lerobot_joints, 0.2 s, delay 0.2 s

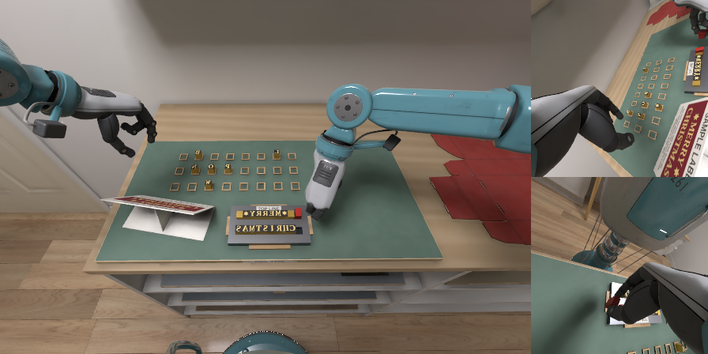R joints 94 33 -99 99 112 -77 -88, 402 -118 86, 17 -10 -98, -85 50 -19, 8, tips 15 31 125, 16 64 125, 7 44 64. L joints 98 69 -87 116 83 -57 15, 486 254 193, 0 0 -100, -82 58 0, 19, tips 15 -23 124, 15 -70 125, 6 -43 74. Torso joints 309. Base. Head 0 52. Camera 143 0 518, 62 0 -78, 0 -100 0
{"right_j1.pos": 94.2, "right_j2.pos": 32.7, "right_j3.pos": -99.2, "right_j4.pos": 99.4, "right_j5.pos": 112.1, "right_j6.pos": -77.3, "right_j7.pos": -87.6, "right_grip.pos": 8, "right_thumb_x.pos": 15.0, "right_thumb_y.pos": 30.8, "right_thumb_z.pos": 124.5, "right_index_x.pos": 15.6, "right_index_y.pos": 63.6, "right_index_z.pos": 125.1, "right_middle_x.pos": 6.8, "right_middle_y.pos": 44.2, "right_middle_z.pos": 64.5, "left_j1.pos": 97.7, "left_j2.pos": 68.8, "left_j3.pos": -86.5, "left_j4.pos": 116.3, "left_j5.pos": 83.0, "left_j6.pos": -57.4, "left_j7.pos": 14.5, "left_grip.pos": 20, "left_thumb_x.pos": 15.4, "left_thumb_y.pos": -22.9, "left_thumb_z.pos": 123.9, "left_index_x.pos": 15.3, "left_index_y.pos": -70.4, "left_index_z.pos": 125.0, "left_middle_x.pos": 6.2, "left_middle_y.pos": -43.3, "left_middle_z.pos": 74.2, "t1.pos": 308.6, "forward.pos": 0.0, "left.pos": 0.0, "turn_left.pos": 0.0, "pan.pos": -0.1, "tilt.pos": 51.6}

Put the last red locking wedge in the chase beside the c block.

{"right_j1.pos": 94.1, "right_j2.pos": 23.4, "right_j3.pos": -100.4, "right_j4.pos": 100.9, "right_j5.pos": 110.9, "right_j6.pos": -84.3, "right_j7.pos": -103.2, "right_grip.pos": 0, "right_thumb_x.pos": 15.8, "right_thumb_y.pos": 37.2, "right_thumb_z.pos": 122.6, "right_index_x.pos": 16.4, "right_index_y.pos": 58.1, "right_index_z.pos": 123.9, "right_middle_x.pos": 6.7, "right_middle_y.pos": 44.2, "right_middle_z.pos": 64.4, "left_j1.pos": 97.4, "left_j2.pos": 68.8, "left_j3.pos": -86.7, "left_j4.pos": 116.2, "left_j5.pos": 82.8, "left_j6.pos": -57.1, "left_j7.pos": 14.5, "left_grip.pos": 20, "left_thumb_x.pos": 15.6, "left_thumb_y.pos": -22.8, "left_thumb_z.pos": 123.9, "left_index_x.pos": 15.2, "left_index_y.pos": -70.1, "left_index_z.pos": 125.0, "left_middle_x.pos": 6.0, "left_middle_y.pos": -43.6, "left_middle_z.pos": 74.0, "t1.pos": 310.2, "forward.pos": 0.0, "left.pos": 0.1, "turn_left.pos": 0.0, "pan.pos": -0.3, "tilt.pos": 51.5}
